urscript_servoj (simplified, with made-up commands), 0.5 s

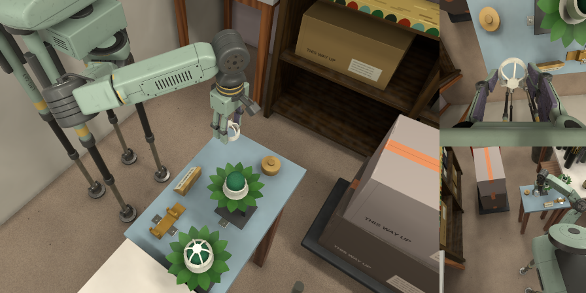R joints 60 117 -72 99 -60 101 56, 676 -24 1000, 0 0 -100, -17 -99 0, 55. Torso joints 565. Base. Camera 960 -496 1669, -33 49 -81, 84 54 -1
servoj([1.0506, 2.0447, -1.2571, 1.7304, -1.0435, 1.7669, 0.9812])
rq_move(137)
set_torso([0.565])
set_base([0.000, 0.000, 0.0000])

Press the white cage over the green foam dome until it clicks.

servoj([0.9897, 2.1004, -1.3158, 1.3685, -1.0798, 1.8918, 0.8586])
rq_move(138)
set_base([0.000, 0.000, -0.0001])
